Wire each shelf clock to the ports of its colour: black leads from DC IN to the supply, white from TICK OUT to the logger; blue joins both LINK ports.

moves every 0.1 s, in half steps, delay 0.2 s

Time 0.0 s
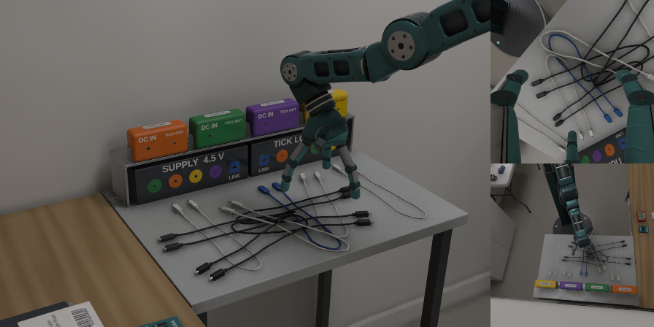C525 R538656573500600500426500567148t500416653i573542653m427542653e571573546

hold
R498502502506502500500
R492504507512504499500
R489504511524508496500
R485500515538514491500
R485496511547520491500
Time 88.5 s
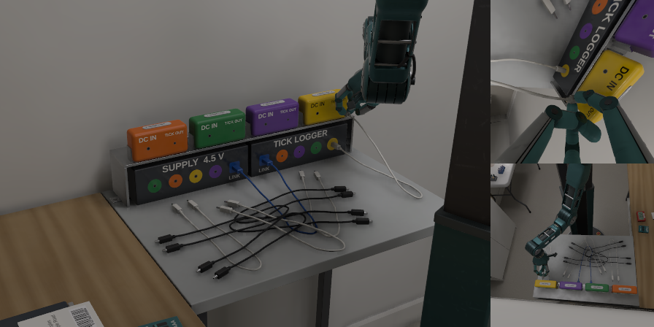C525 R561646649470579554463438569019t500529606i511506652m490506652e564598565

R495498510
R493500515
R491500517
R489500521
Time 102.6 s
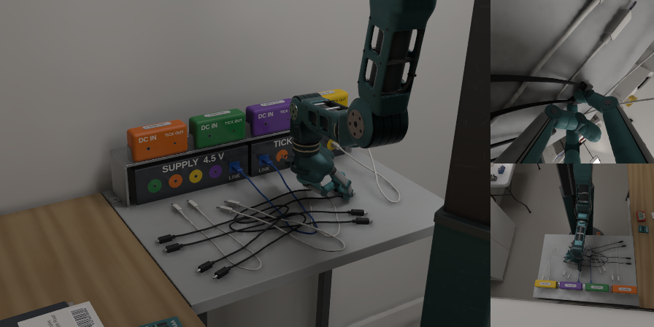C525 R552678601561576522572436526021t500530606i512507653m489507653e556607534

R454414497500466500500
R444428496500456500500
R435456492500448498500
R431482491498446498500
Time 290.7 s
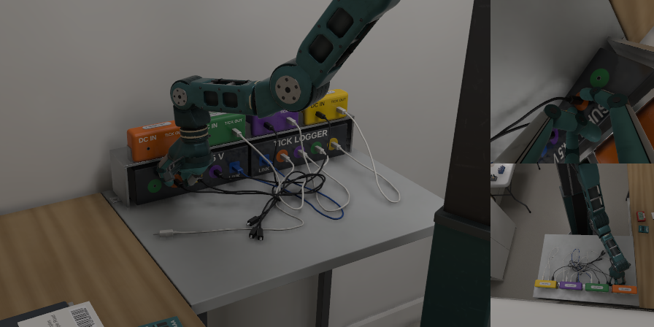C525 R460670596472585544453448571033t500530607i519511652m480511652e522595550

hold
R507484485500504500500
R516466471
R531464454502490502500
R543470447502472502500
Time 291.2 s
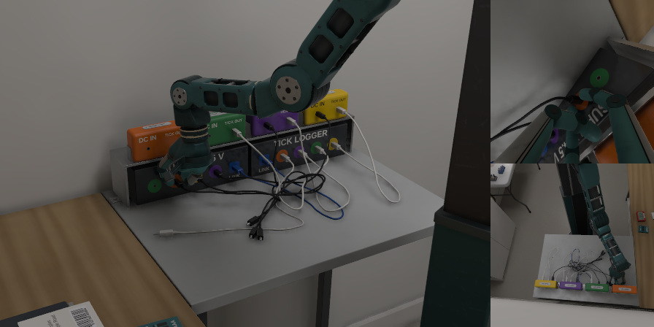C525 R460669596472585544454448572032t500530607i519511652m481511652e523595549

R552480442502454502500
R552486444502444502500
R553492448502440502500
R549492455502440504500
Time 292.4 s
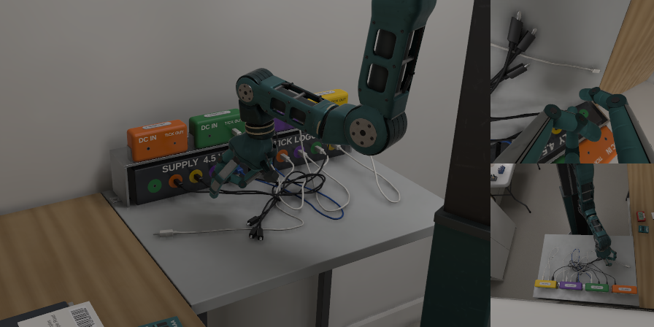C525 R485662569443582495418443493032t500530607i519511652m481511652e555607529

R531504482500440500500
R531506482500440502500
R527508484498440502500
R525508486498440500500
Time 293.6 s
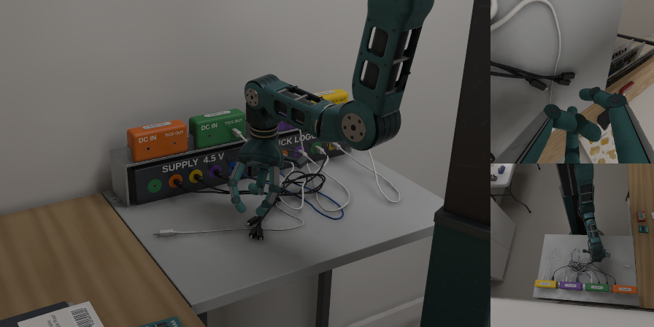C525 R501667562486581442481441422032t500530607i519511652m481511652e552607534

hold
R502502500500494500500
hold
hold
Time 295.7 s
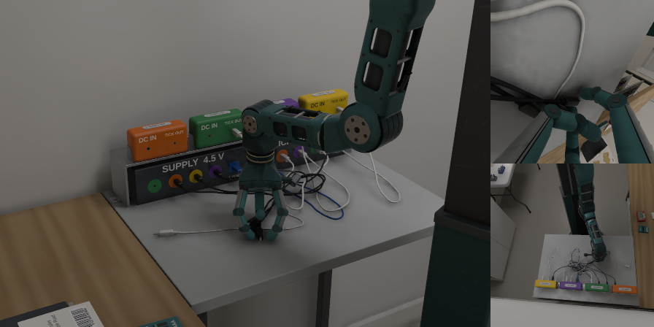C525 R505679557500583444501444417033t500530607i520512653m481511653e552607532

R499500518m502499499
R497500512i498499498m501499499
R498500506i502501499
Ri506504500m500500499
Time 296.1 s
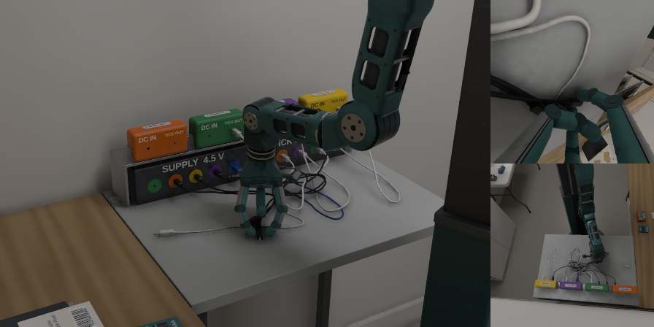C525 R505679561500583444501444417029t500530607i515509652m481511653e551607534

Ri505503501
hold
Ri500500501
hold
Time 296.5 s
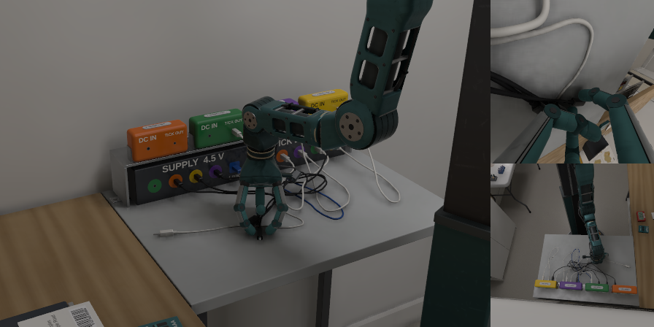C525 R505679562500583444501444417032t500530607i519511651m481511652e551607534

Rm500500501
hold
R498502498
R498504496
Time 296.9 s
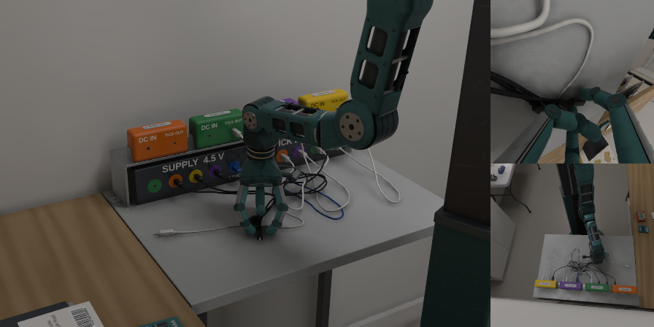C525 R505679562500583444501444417032t500530607i519511652m481511652e551607534

hold
Rm499501500
Rm498501500
Rm497502500
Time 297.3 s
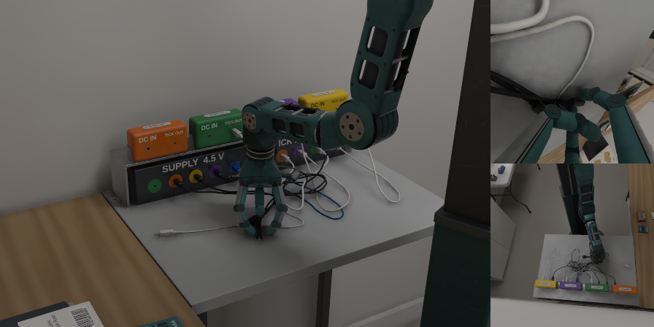C525 R505679561500583444501444417031t500530607i519511652m482510652e551607534

Ri500500501
hold
Rm515492497
Ri485491496m515491496
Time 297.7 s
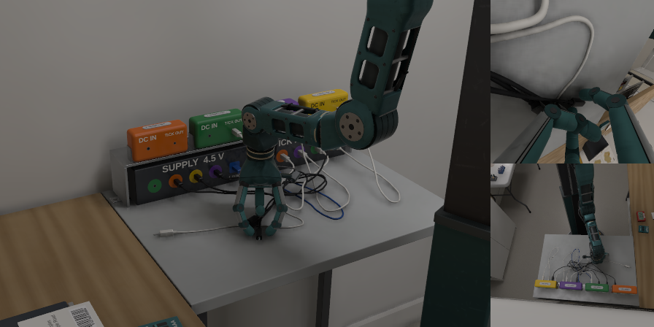C525 R505680561500583444501444417033t500530607i519511652m479512652e551607534

Ri484491495m516491496
Rm517490493
Rm518490490
Rm519489488
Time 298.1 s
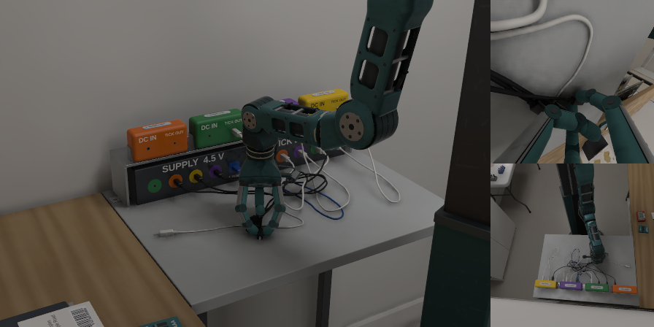C525 R505679561500583444501444417022t500530607i513508652m489506652e551606534

R500506500
Ri489493494
Rt500499499m517490489
hold
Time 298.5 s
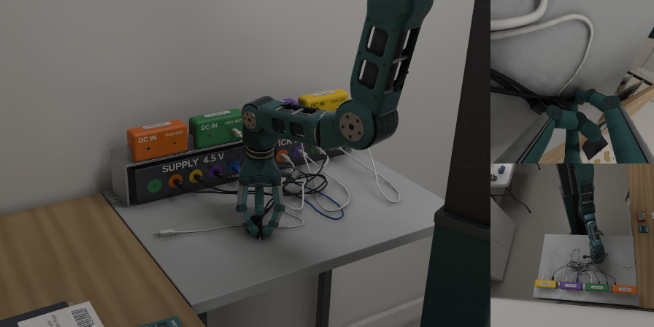C525 R505679561500583444501444417021t500530607i513508653m490506651e551606534

Ri488493494
Rm517491489
hold
R500498500500504500500
R500486500498506500500
R494472502496514498500
R486466505498528498500
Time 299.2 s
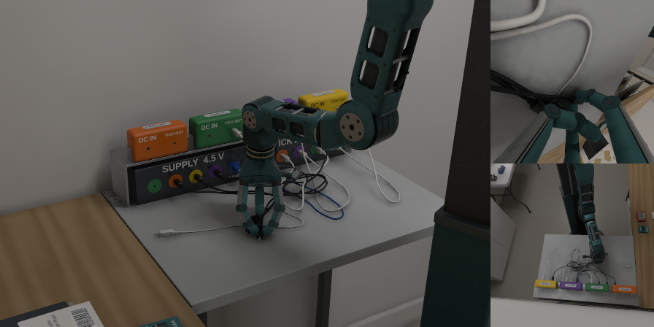C525 R505679561499583444500444417020t500529606i514508653m491505651e551607534

R478470505498540500500
R474478506498548500500
R472484506500554500500
R470486506500556500500
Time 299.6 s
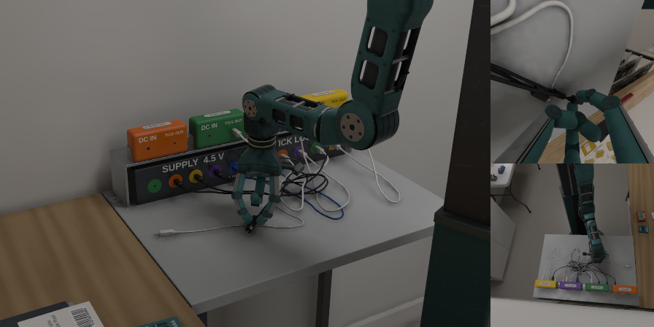C525 R500672562485582444478442421020t500529606i514508653m491505651e551607534

R470488504500554500500
R468490506498552500500
R466494506498552500500
R462496507500550500500
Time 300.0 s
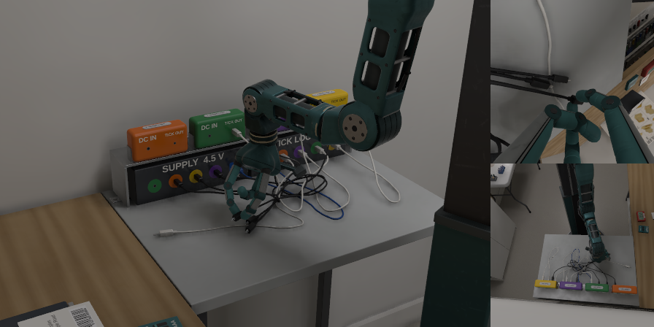C525 R494670563467582453453443433020t500529606i514508653m491505651e552607533

R462496507500550500500
R460498507500550500500
R460500509500550500500
R460500507500548500500
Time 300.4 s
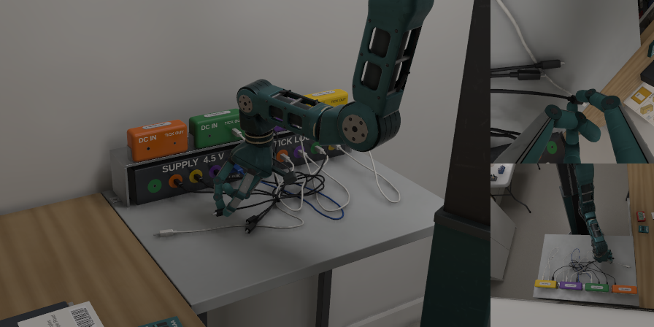C525 R486669565452582468432442455020t500529606i514508653m491505651e552607532

R464500506500546500500
R468500506498538500500
R478500503498526500500
R490498503500512500500
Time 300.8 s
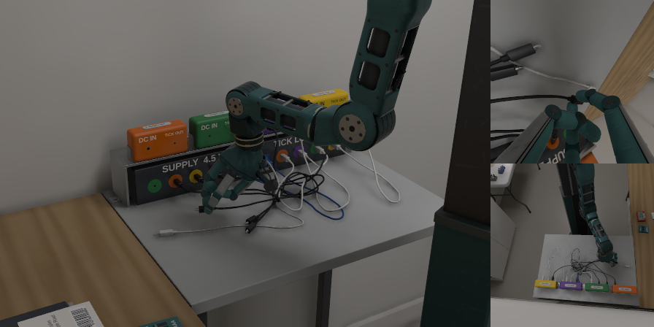C525 R478669567444582487420443482020t500529606i514508653m491505651e549606533

R498500500500504500500
hold
hold
hold
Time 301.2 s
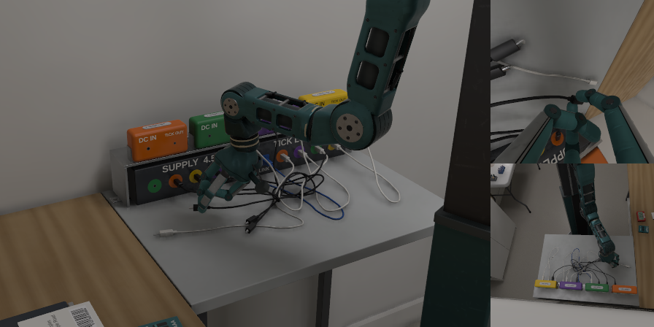C525 R476669568443582490419443487020t500529606i514508653m491505651e549606533

hold
hold
hold
R488500503500516500500
R474500506500534500500
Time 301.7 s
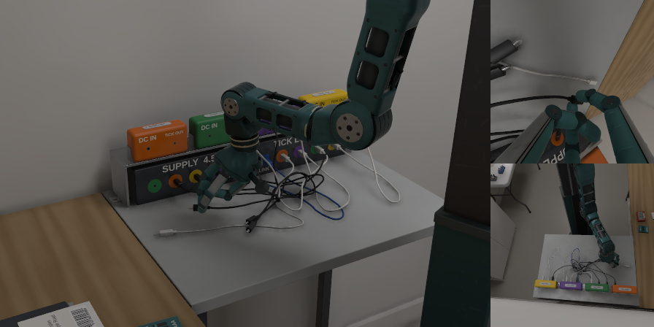C525 R476669568443582490419443487020t500529606i514508653m491505651e549606533

R464502506502546500500
R458502507502550500500
R457500509500552500500
R458500509500554500500
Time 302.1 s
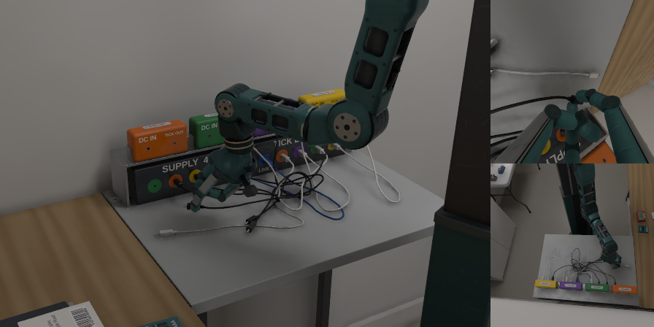C525 R472669569443582502418443503020t500529606i514508653m491505651e546606534

R463502511500554500500
R465502514500550500500
R469502516498548500500
R471502518498548502500
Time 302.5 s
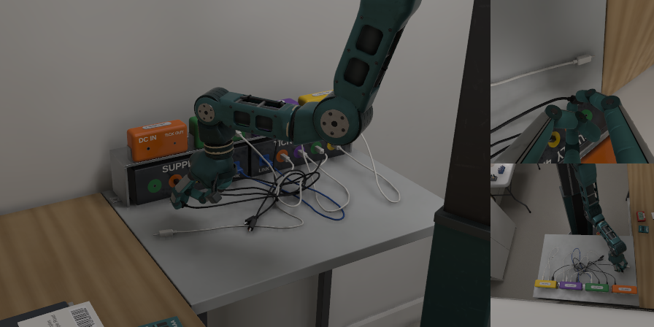C525 R463669572449582526426443536020t500529606i514508653m491505651e537604536

R473502520500548502500
R473500522500546500500
R472502526500540500500
R470504534500534500500
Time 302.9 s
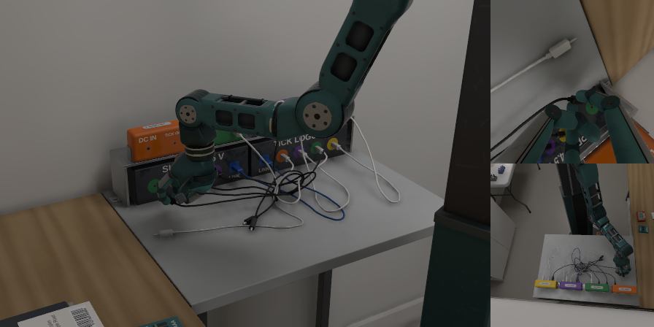C525 R457670576460582542443442559020t500529606i513508653m491505651e529601538

R474504536500526500500
R480502531500516500500
R489502519
R496500506500502500500
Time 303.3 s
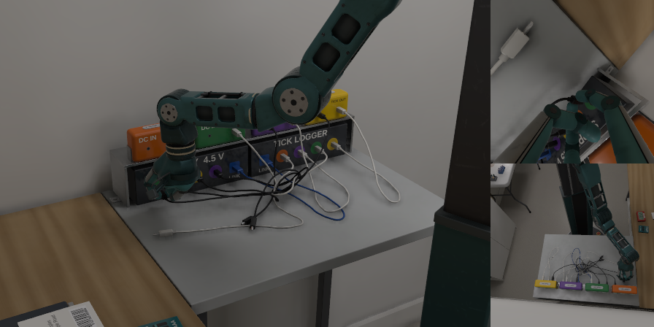C525 R452671583471582550458442570020t500529606i513508653m491505651e519595543

hold
hold
hold
hold
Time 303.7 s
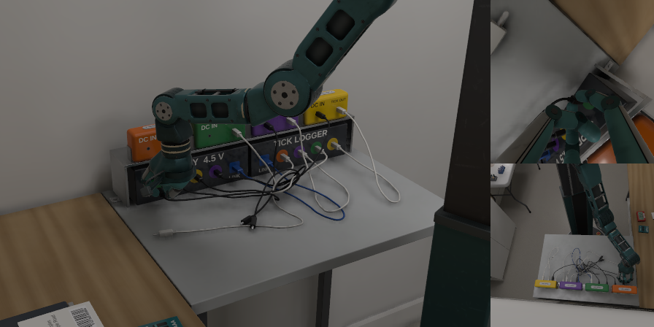C525 R451671585472582550459442571020t500529606i513508653m491505651e518595543

hold
R500498506500492500500
R499498510500486502500
R497498512500488502500
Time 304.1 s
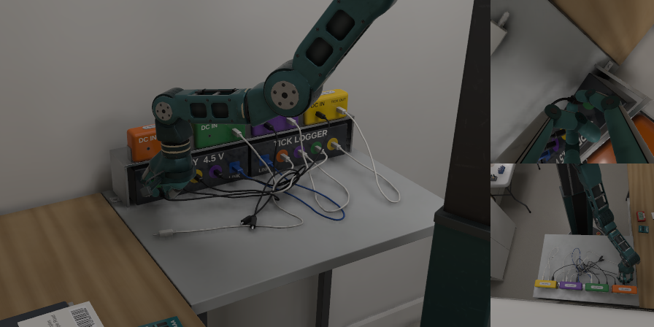C525 R451671585471582550459442571020t500529606i513508653m491505651e519595543

R497500510
R496500506
hold
hold
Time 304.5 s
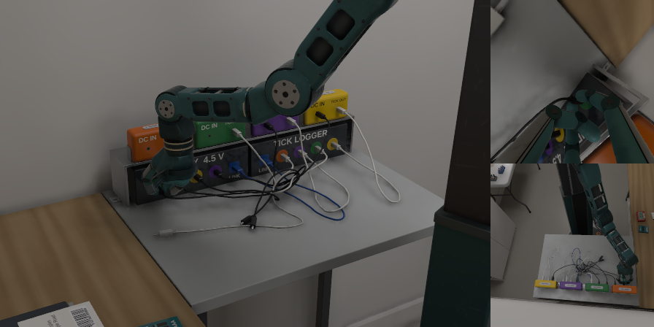C525 R451670587467581548455442568020t500529606i513508653m491505651e519595544

hold
hold
R498500502
R496500506
R495498508
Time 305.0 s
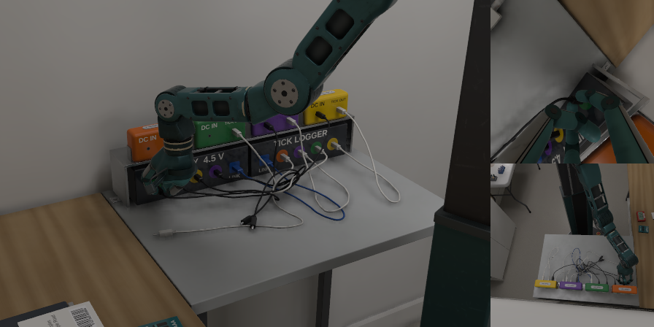C525 R450670587467581548455442568020t500529606i513508653m491505651e518594545

R495500508
R493500511
R491500515
R491498517
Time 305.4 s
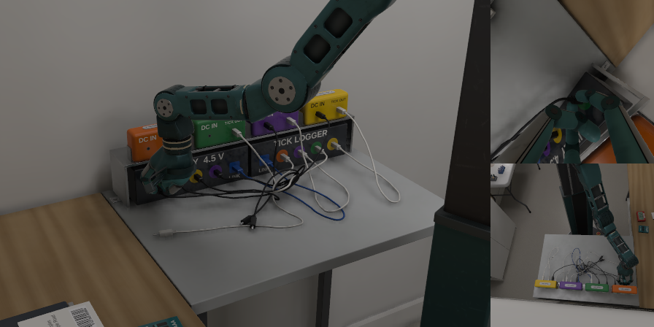C525 R450671588467582548454442568020t500529606i513508653m491505651e517593546

R489498517
hold
hold
hold
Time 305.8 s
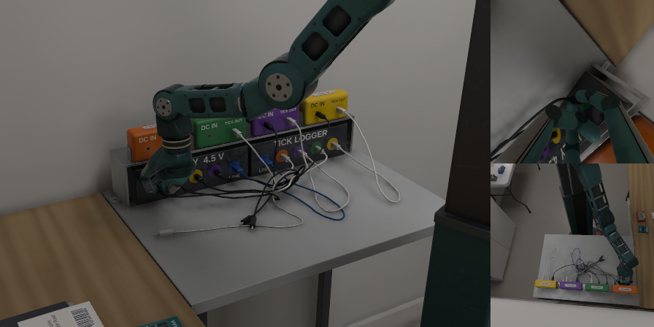C525 R450671589468582547454443568020t500529606i513508653m491505651e516592547

R493498509
R496498504
R496500502
hold
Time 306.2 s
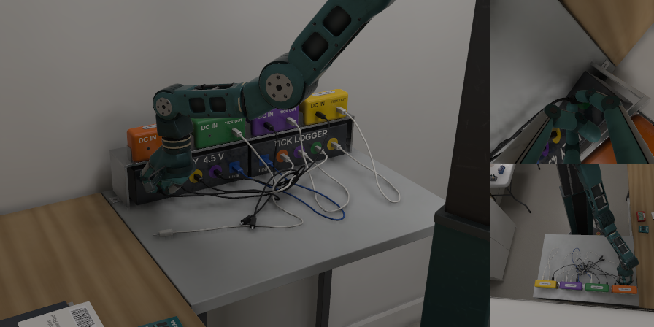C525 R450670589467582548454442568020t500529606i513508653m491505651e517593546

hold
hold
Rt500500499i503502500m490506499
Ri504503500
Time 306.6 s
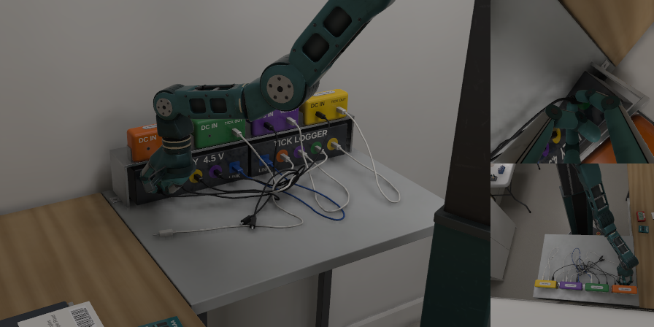C525 R450670589467582548454442568020t500529606i513508653m491505651e517593546

Rt500500501i506503500m490506499
Ri503502500m490506499
Ri499500500m499501501
Rm503498502
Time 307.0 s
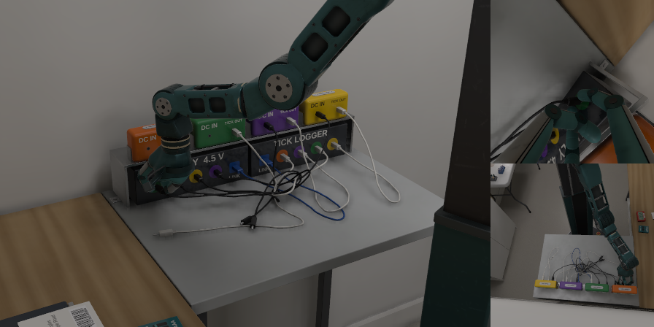C525 R449670590467581548455442568031t500529606i518510652m481511650e516593546

hold
Rm505497502
hold
hold
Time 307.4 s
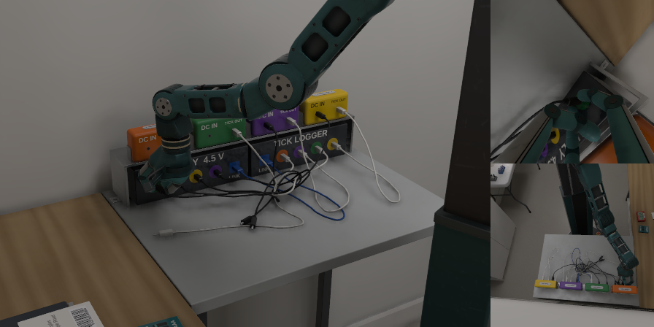C525 R449670589467581548455442568028t500529607i516509652m483510652e516593546

R508502493500500498500
R515506487
R519508485
R517508487502500500500t500501500
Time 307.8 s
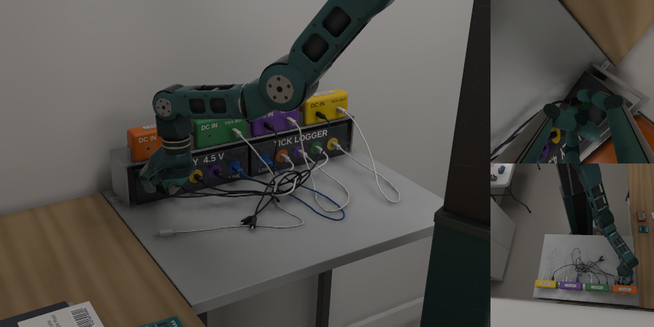C525 R450671589468582548454442568027t500529607i516509652m485509653e517593546

R509504491
R504502496
hold
hold
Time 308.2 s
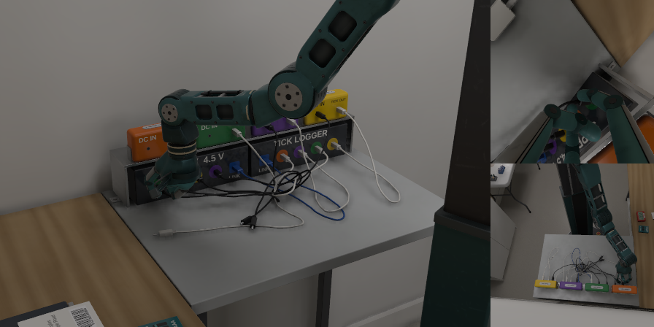C525 R453672586468581549454442567027t500530607i516509652m485509653e520596544

Ri491495500m510494499
Ri479488487m521488487
Ri479488487
Ri481489486m519489486
Ri480489485m520489485
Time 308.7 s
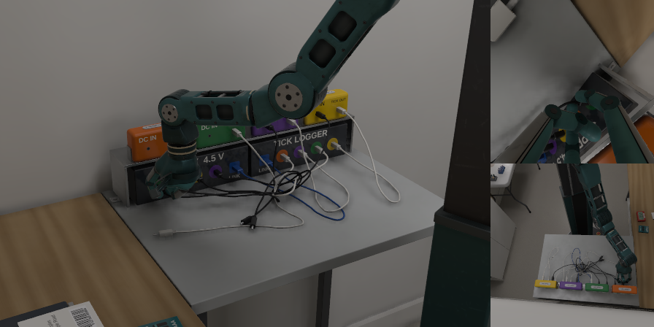C525 R453672586468581549454442567017t500530607i510506651m491505651e520596544

hold
hold
Rt500499498
Rt500499499
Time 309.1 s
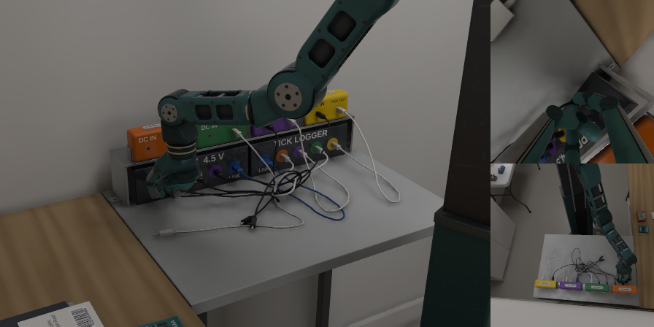C525 R453672586468581549454442567016t500529606i509505650m492505650e520596544

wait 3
R494498496
R488496497
R486496499
R488496505
